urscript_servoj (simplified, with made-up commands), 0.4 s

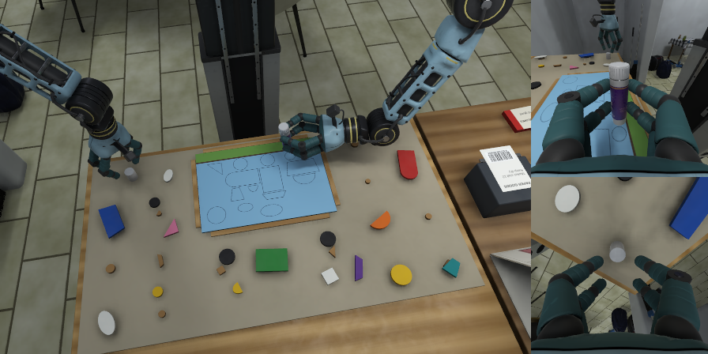R joints 20 78 -90 120 29 -52 120, 183 -335 52, -2 -9 -100, 64 -77 5, 40, tips 19 -28 131, 19 28 131, -19 28 131, -19 -28 131. L joints 37 43 -115 76 7 54 105, 206 71 84, -17 -97 -17, -99 17 0, 16, tips 19 16 130, 19 -17 131, -19 -16 131, -19 16 130. Torso joints 875. Base. Camera 723 -53 805, -50 7 -86, 17 99 -2
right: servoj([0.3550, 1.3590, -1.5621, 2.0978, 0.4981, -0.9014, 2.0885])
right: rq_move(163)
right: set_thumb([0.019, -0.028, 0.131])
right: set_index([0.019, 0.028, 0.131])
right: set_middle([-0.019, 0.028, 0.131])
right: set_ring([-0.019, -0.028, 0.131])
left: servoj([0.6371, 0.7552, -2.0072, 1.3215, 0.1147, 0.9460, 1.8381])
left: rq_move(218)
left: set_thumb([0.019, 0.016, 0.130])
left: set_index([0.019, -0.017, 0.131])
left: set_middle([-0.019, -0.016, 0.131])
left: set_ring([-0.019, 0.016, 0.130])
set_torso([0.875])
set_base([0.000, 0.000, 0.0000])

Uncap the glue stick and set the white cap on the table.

right: servoj([0.3638, 1.4097, -1.5482, 2.1678, 0.5193, -0.9276, 2.0791])
right: set_thumb([0.019, -0.029, 0.131])
right: set_index([0.019, 0.029, 0.131])
right: set_middle([-0.019, 0.027, 0.131])
right: set_ring([-0.019, -0.027, 0.131])
left: servoj([0.6379, 0.7553, -2.0074, 1.3218, 0.1146, 0.9453, 1.8391])
left: rq_move(253)
left: set_thumb([0.019, -0.006, 0.120])
left: set_index([0.019, 0.021, 0.106])
left: set_middle([-0.019, 0.021, 0.106])
left: set_ring([-0.019, -0.019, 0.109])
